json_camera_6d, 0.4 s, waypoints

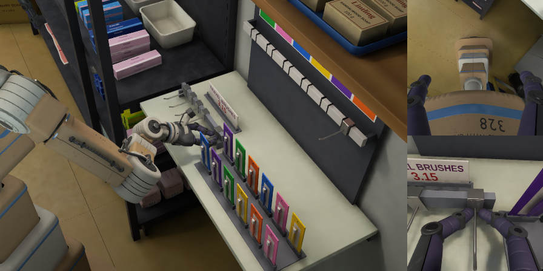R 25 2 1482, 76 6 65, 46 65 -60, 6, tips 0 -10 146, 0 12 147. L -477 -300 1214, -1 68 73, 89 34 -30, 126, tips 0 75 146, 0 -74 147. Base. Camera 1124, 1 -68 -73
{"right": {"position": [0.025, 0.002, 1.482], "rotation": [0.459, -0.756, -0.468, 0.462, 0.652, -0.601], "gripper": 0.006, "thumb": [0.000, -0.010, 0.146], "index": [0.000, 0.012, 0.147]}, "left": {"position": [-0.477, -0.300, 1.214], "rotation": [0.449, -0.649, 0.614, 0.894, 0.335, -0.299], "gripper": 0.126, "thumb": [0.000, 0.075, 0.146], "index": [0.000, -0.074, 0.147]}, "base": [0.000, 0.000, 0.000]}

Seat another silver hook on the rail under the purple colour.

{"right": {"position": [0.047, -0.086, 1.368], "rotation": [0.458, -0.756, -0.467, 0.462, 0.652, -0.602], "gripper": 0.000, "thumb": [0.000, 0.011, 0.134], "index": [0.000, -0.018, 0.129]}, "left": {"position": [-0.477, -0.300, 1.214], "rotation": [0.449, -0.649, 0.615, 0.894, 0.335, -0.299], "gripper": 0.126, "thumb": [0.000, 0.075, 0.146], "index": [0.000, -0.074, 0.147]}, "base": [0.000, 0.000, 0.000]}
